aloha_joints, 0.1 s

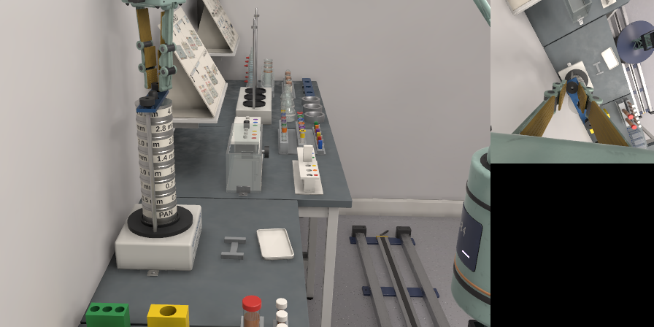R joints 7 32 89 0 59 117, 836 -95 399, 0 0 -100, -83 55 0, 31. Torso joints 150. Camera 594 1161 703, 3 -93 -37, -100 -4 0
[0.118, 0.566, 1.550, 0.002, 1.025, 2.038, 0.17, 0.150]

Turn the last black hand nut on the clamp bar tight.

[0.118, 0.567, 1.548, 0.002, 1.028, 2.056, 0.12, 0.150]
